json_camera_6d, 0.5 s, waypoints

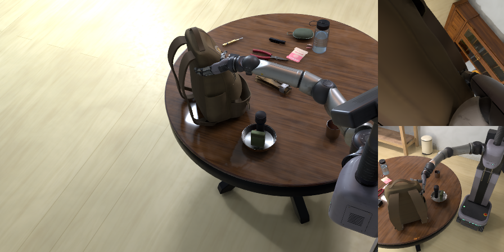R 88 -270 1779, -45 -56 70, -80 60 -3, 81, tips 14 -32 88, 18 110 90, 3 110 91, -11 111 88. Camera 2268, -11 -65 -75
{"arm": {"position": [0.088, -0.270, 1.779], "rotation": [0.401, 0.573, 0.715, -0.801, 0.598, -0.031], "gripper": 0.081, "thumb": [0.014, -0.032, 0.088], "index": [0.018, 0.110, 0.090], "middle": [0.003, 0.110, 0.091], "ring": [-0.011, 0.111, 0.088]}}

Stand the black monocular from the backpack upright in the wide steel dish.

{"arm": {"position": [0.093, -0.273, 1.778], "rotation": [0.401, 0.573, 0.715, -0.800, 0.599, -0.031], "gripper": 0.081, "thumb": [0.015, -0.037, 0.082], "index": [0.018, 0.110, 0.090], "middle": [0.003, 0.110, 0.092], "ring": [-0.011, 0.111, 0.088]}}
